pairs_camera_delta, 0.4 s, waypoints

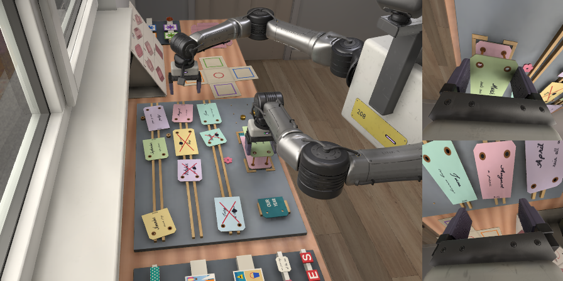R -97 -193 1387, -3 75 67, -99 7 -12, 88. L 160 24 1198, -4 75 66, -99 6 -12, 75. Base. Camera 894, 3 -75 -66

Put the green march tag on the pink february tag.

R: position x=+0 y=+0 z=+0 | L: position x=+0 y=+6 z=+6 grip=-6
